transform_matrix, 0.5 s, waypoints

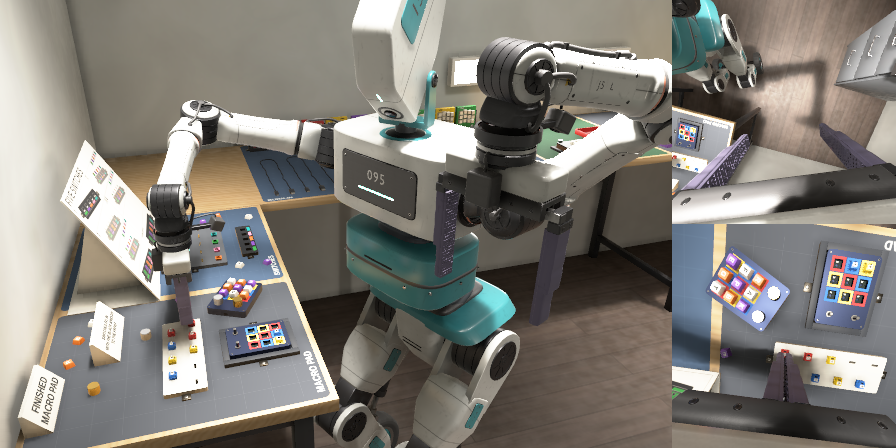R 484 -199 832, -1 -1 -100, 41 91 -1, 3. L 343 398 1126, 0 0 -100, 0 100 0, 128. Base. Camera 857 723 1492, -58 -69 -43, -76 65 -1
right matrix: -0.911 0.413 -0.006 0.484 0.413 0.910 -0.009 -0.199 0.002 -0.010 -1.000 0.832; gripper: 0.003
left matrix: -1.000 0.000 0.000 0.343 0.000 1.000 0.000 0.398 0.000 0.000 -1.000 1.126; gripper: 0.128
base: 0.000 0.000 0.000

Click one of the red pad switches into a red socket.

right matrix: -0.911 0.413 0.001 0.476 0.413 0.911 0.004 -0.191 0.001 0.004 -1.000 0.855; gripper: 0.000
